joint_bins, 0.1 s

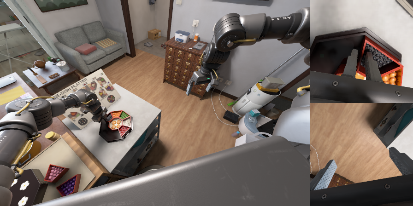R joints 121 49 -119 120 -76 15 158, 454 -344 364, 0 0 -100, 0 100 0, 110. L joints 73 20 -113 56 -58 2 12, 593 271 43, 0 0 -100, 89 -46 0, 17. Torso joints 822. Base. Head -14 52. Camera 123 -18 771, 59 -15 -79, -24 -97 0

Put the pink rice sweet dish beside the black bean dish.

128 128 128 128 128 128 128 255 132 134 131 140 124 125 132 39 128 128 128 128 128 128
